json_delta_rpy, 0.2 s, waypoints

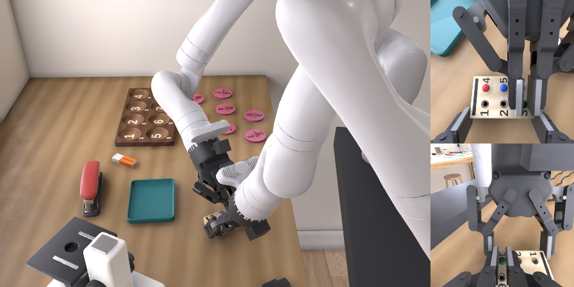R 415 5 39, -53 71 -47, 80 59 0, 9. L 414 48 21, 30 -40 -87, -80 -59 0, 74. Camera 352 754 733, 11 -81 -58, -99 -13 -1

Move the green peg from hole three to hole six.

{"right": {"position": {"x": 0.2, "y": 0.1, "z": 0.5}, "rotation": {"roll": -0.2, "pitch": 0.0, "yaw": -0.1}, "grip": 0.00}, "left": {"position": {"x": -0.9, "y": 0.8, "z": -4.6}, "rotation": {"roll": 0.2, "pitch": 0.5, "yaw": 0.1}, "grip": 0.76}}
